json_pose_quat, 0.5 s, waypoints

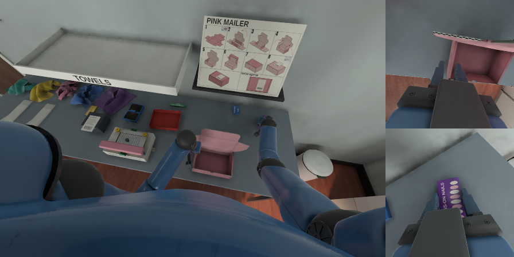R 708 -387 26, 64 -28 -72, -40 -92 0, 56. L 367 61 148, 20 -7 -98, -3 -100 6, 28. Base. Head 10 60. Camera 97 11 856, 49 9 -87, 17 -98 0
{"right": {"position": [0.708, -0.387, 0.026], "rotation": [0.076, 0.908, -0.188, 0.367], "gripper": 0.056}, "left": {"position": [0.367, 0.061, 0.148], "rotation": [0.033, 0.994, -0.012, 0.099], "gripper": 0.028}, "base": [0.000, 0.000, 0.000], "head": [0.174, 1.048]}

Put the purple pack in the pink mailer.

{"right": {"position": [0.604, -0.330, 0.152], "rotation": [-0.086, 0.899, 0.003, 0.430], "gripper": 0.054}, "head": [0.173, 1.048]}
